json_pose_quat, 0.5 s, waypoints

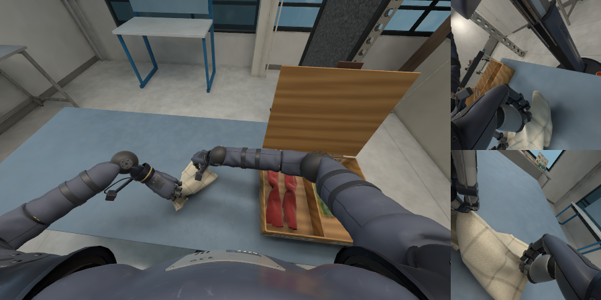R 476 118 65, 1 2 -100, 58 81 2, 0, tips 17 43 122, 20 58 125, 4 56 125, -12 52 122, -27 54 109. L 332 212 118, 17 -10 -98, 51 86 0, 0, tips 16 -45 122, 22 -57 126, 4 -53 124, -12 -49 122, -28 -52 109. Base. Head 0 54. Camera 123 0 716, 58 0 -81, 0 -100 0
{"right": {"position": [0.476, 0.118, 0.065], "rotation": [0.002, 0.306, 0.952, 0.010], "gripper": 0.000, "thumb": [0.017, 0.043, 0.122], "index": [0.020, 0.058, 0.125], "middle": [0.004, 0.056, 0.125], "ring": [-0.012, 0.052, 0.122], "little": [-0.027, 0.054, 0.109]}, "left": {"position": [0.332, 0.212, 0.118], "rotation": [0.094, 0.264, 0.960, -0.024], "gripper": 0.000, "thumb": [0.016, -0.045, 0.122], "index": [0.022, -0.057, 0.126], "middle": [0.004, -0.053, 0.124], "ring": [-0.012, -0.049, 0.122], "little": [-0.028, -0.052, 0.109]}, "base": [0.000, 0.000, 0.000], "head": [-0.001, 0.948]}

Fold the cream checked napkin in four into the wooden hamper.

{"right": {"position": [0.495, 0.141, 0.113], "rotation": [0.001, 0.285, 0.959, 0.001], "thumb": [0.017, 0.056, 0.117], "index": [0.020, 0.047, 0.121], "middle": [0.004, 0.052, 0.123], "little": [-0.027, 0.053, 0.109]}, "left": {"position": [0.339, 0.244, 0.146], "rotation": [0.084, 0.281, 0.956, -0.025], "thumb": [0.017, -0.058, 0.116], "index": [0.020, -0.046, 0.122], "middle": [0.004, -0.050, 0.123]}, "head": [-0.002, 0.948]}
